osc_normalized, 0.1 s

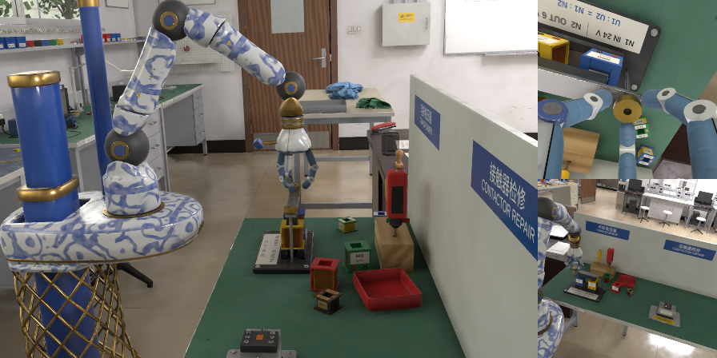R 485 27 155, 1 0 -100, 23 97 0, 37, tips 0 -26 147, 22 13 146, -23 14 147. Base. Camera 575 -1365 545, -11 96 -26, 99 10 -4

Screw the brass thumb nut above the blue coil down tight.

[0.000, 0.000, 0.000, 0.001, 0.000, 0.343, 0.48, 0.000, 0.000, 0.000, 0.000, 0.000, 0.000, 0.000, 0.000, 0.000, 0.000, 0.000, 0.000]
